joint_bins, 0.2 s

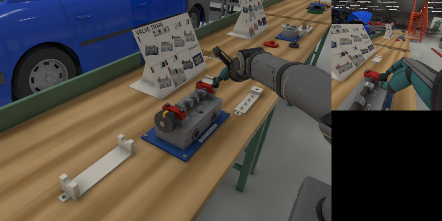R joints -68 48 -99 118 41 27 63, 511 -159 1026, 63 -3 -77, -4 -100 1, 7, tips 12 26 104, 13 54 105, 6 38 53. Torso joints 505. Base. Camera 228 527 1388, 48 -68 -56, -80 -59 3

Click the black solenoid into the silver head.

118 142 136 131 133 129 143 0 128 128 128 128 128 128 128 128 128 128 128 128 128
